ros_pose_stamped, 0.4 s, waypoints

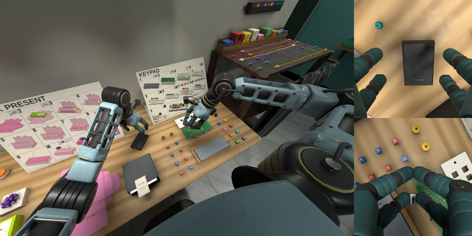R 386 -246 149, 21 38 -90, 87 -49 0, 0, tips 19 -6 130, 19 7 130, -19 10 131, -19 -11 131. L 520 -31 89, 9 -9 -99, -75 -67 -1, 69, tips 19 42 131, 19 -43 131, -19 -43 131, -19 42 131. Base. Head -29 49. Camera 122 -40 564, 58 -31 -75, -48 -88 0
right_pose: {position: {x: 0.3857, y: -0.2457, z: 0.1491}, orientation: {x: -0.842, y: -0.491, z: -0.193, w: 0.113}}
right_gripper: {position: 0.0000}
right_thumb: {thumb_x: 0.0186, thumb_y: -0.0060, thumb_z: 0.1303}
right_index: {index_x: 0.0186, index_y: 0.0071, index_z: 0.1304}
right_middle: {middle_x: -0.0186, middle_y: 0.0105, middle_z: 0.1314}
right_ring: {ring_x: -0.0186, ring_y: -0.0108, ring_z: 0.1314}
left_pose: {position: {x: 0.5198, y: -0.0310, z: 0.0886}, orientation: {x: 0.911, y: -0.408, z: 0.059, w: 0.021}}
left_gripper: {position: 0.0686}
left_thumb: {thumb_x: 0.0186, thumb_y: 0.0422, thumb_z: 0.1313}
left_index: {index_x: 0.0186, index_y: -0.0426, index_z: 0.1312}
left_middle: {middle_x: -0.0186, middle_y: -0.0426, middle_z: 0.1312}
left_ring: {ring_x: -0.0186, ring_y: 0.0425, ring_z: 0.1313}
base: {forward: 0.0000, left: 0.0000, turn_left: 0.000}
head: {pan: -0.500, tilt: 0.850}

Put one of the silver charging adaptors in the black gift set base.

right_pose: {position: {x: 0.3855, y: -0.2454, z: 0.1490}, orientation: {x: -0.842, y: -0.492, z: -0.193, w: 0.113}}
right_thumb: {thumb_x: 0.0186, thumb_y: -0.0040, thumb_z: 0.1295}
right_index: {index_x: 0.0186, index_y: 0.0037, index_z: 0.1286}
right_middle: {middle_x: -0.0186, middle_y: 0.0047, middle_z: 0.1283}
right_ring: {ring_x: -0.0186, ring_y: -0.0042, ring_z: 0.1285}
left_pose: {position: {x: 0.4962, y: -0.0218, z: 0.0425}, orientation: {x: 0.919, y: -0.394, z: 0.004, w: 0.002}}
left_gripper: {position: 0.0684}
left_thumb: {thumb_x: 0.0186, thumb_y: 0.0427, thumb_z: 0.1314}
left_index: {index_x: 0.0186, index_y: -0.0422, index_z: 0.1315}
left_middle: {middle_x: -0.0186, middle_y: -0.0422, middle_z: 0.1315}
left_ring: {ring_x: -0.0186, ring_y: 0.0421, ring_z: 0.1315}
base: {forward: 0.0000, left: -0.0001, turn_left: 0.000}
